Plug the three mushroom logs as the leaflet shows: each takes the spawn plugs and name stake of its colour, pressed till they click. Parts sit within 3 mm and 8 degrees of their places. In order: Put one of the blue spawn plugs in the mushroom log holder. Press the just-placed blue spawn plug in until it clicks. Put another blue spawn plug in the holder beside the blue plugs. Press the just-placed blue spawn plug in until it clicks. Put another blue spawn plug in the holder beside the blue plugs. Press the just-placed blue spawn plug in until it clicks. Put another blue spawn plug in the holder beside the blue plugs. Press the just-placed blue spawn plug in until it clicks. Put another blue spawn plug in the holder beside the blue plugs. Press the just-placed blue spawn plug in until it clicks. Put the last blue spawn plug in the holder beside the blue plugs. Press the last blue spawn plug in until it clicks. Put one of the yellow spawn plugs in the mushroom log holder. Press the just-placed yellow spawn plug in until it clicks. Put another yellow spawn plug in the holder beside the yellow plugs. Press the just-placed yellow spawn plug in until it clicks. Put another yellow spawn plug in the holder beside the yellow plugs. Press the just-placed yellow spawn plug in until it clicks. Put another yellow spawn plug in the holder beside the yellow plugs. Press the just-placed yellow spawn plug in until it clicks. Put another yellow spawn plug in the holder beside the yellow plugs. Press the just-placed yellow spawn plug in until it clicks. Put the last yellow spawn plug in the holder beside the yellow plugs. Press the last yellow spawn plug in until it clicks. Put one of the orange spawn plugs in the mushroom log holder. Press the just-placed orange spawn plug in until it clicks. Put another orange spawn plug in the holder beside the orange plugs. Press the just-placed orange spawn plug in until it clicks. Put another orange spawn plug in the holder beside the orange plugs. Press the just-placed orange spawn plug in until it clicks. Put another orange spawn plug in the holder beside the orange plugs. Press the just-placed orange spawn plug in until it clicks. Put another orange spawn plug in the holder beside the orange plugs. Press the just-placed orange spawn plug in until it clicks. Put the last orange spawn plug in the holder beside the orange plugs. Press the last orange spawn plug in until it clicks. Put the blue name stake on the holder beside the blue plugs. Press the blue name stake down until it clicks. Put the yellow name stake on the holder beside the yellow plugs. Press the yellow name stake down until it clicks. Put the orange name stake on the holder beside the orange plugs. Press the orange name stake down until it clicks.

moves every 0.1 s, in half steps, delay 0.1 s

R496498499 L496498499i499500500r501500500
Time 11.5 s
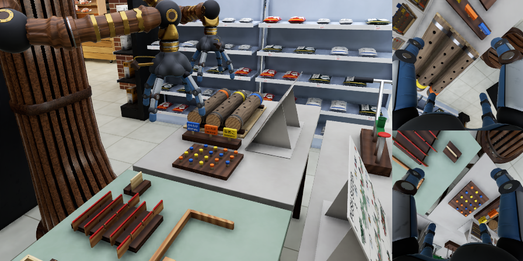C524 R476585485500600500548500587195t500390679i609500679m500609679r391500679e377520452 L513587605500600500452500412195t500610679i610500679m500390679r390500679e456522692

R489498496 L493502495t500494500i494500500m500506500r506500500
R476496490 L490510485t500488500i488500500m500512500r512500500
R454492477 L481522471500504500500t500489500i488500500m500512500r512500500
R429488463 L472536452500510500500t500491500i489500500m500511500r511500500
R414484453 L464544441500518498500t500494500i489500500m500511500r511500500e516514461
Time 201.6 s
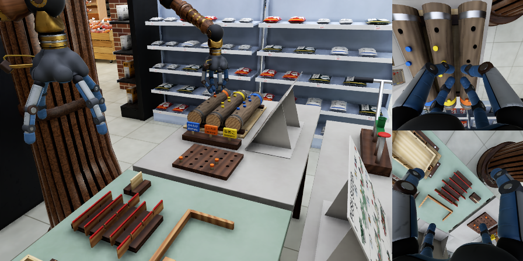C524 R417572425500600500548500587195t500390679i609500679m500609679r391500679e313509424 L520614625500600500405500469028t500524679i524500679m500476679r477500679e459505704

L492492396e548532444
L490496396e549534438
L491498394e546534432
L492502396e545534428
L492506396e543534424
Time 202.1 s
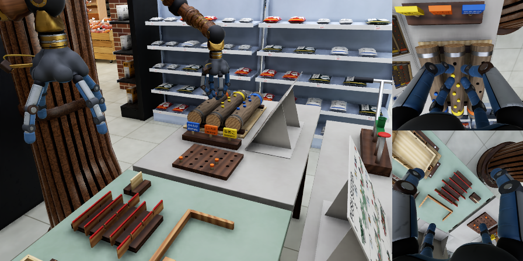C524 R416572425500600500548500587195t500390679i609500679m500609679r391500679e312509424 L519613594500600500405500469029t500524679i524500679m500476679r476500679e475516684

L492510396e538534419
L494514398e535532415
L492518398e533530414
L492520398e528530410
L492522400e524528409
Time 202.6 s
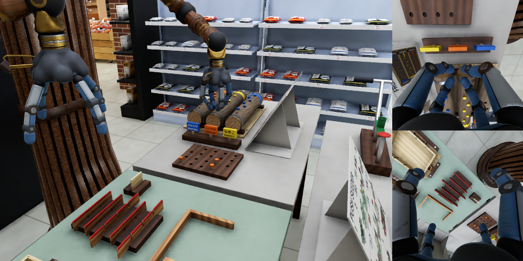C524 R416572425500600500548500588195t500390679i609500679m500609679r391500679e312509424 L517617568499600501405500469029t500524679i524500679m500476679r476500679e483523666

L492524400e520524408
L492526400e518520406
L493528402e515518404
L493530402e511514403
L495528402e508510399
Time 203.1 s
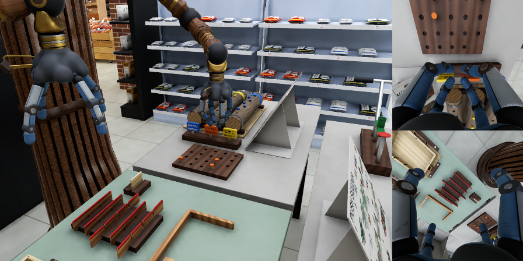C524 R416572425500600500548500588195t500390679i609500679m500609679r391500679e312509424 L516625540499600501405500469029t500524679i524500679m500476679r476500679e489529640

L493528402e506506398
L493530404e502502398
L496530410e498498399
L496526422e494496412
L496522436e492494426
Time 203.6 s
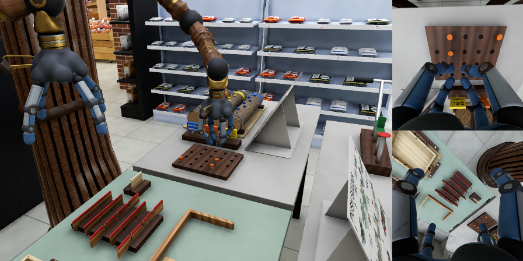C524 R416572425500600500548500587195t500390679i609500679m500609679r391500679e312509424 L515633513499600501405500469029t500524679i524500679m500476679r476500679e491530611

L499516456
L502512473
L502512489
L502512498
L500506502
